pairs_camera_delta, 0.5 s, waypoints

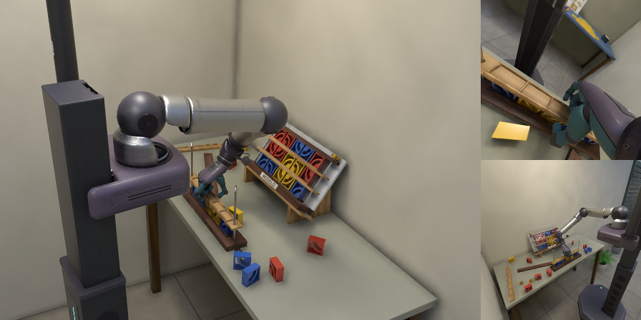R -100 138 1679, -2 91 42, -88 18 -43, 33, tips 16 14 109, 16 79 110, 6 44 73, -10 41 64, -22 40 58. Base. Camera 960, 4 -89 -45

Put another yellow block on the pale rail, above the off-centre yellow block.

position x=+1 y=-32 z=-16 rotation rx=+0.8 ry=+0.1 rz=+0.0 grip=+1 thumb thumb_x=+0 thumb_y=+0 thumb_z=+0 index index_x=+0 index_y=+1 index_z=+0 middle middle_x=+0 middle_y=+0 middle_z=+1 ring ring_x=+0 ring_y=-1 ring_z=+2 little little_x=+1 little_y=+0 little_z=+1 | base forward=+0 left=+0 turn_left=+0.0
